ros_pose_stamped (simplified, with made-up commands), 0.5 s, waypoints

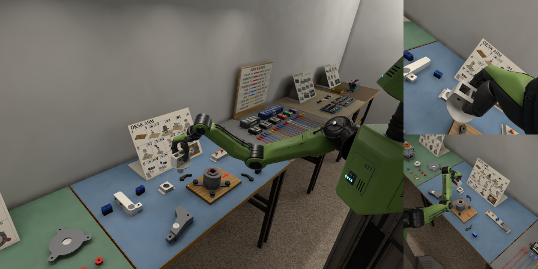R 610 -448 216, 0 0 -100, 60 -80 0, 33, tips 15 22 124, 23 70 125, 5 70 125, -11 42 56. Base. Camera 733 490 826, -20 -86 -46, -98 19 6
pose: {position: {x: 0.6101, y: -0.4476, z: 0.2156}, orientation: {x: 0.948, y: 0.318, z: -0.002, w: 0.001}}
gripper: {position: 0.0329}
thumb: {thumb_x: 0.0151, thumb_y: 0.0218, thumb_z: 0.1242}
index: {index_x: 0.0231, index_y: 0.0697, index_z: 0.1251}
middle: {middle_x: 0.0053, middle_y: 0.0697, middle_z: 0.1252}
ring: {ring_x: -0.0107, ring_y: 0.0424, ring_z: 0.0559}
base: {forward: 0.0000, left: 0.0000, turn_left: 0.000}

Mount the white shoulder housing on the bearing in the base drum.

pose: {position: {x: 0.6079, y: -0.4478, z: 0.2172}, orientation: {x: 0.948, y: 0.318, z: -0.002, w: 0.001}}
gripper: {position: 0.0181}
thumb: {thumb_x: 0.0161, thumb_y: 0.0548, thumb_z: 0.1132}
index: {index_x: 0.0216, index_y: 0.0523, index_z: 0.1201}
middle: {middle_x: 0.0055, middle_y: 0.0529, middle_z: 0.1186}
ring: {ring_x: -0.0107, ring_y: 0.0434, ring_z: 0.0558}
base: {forward: -0.0996, left: 0.0013, turn_left: -0.025}
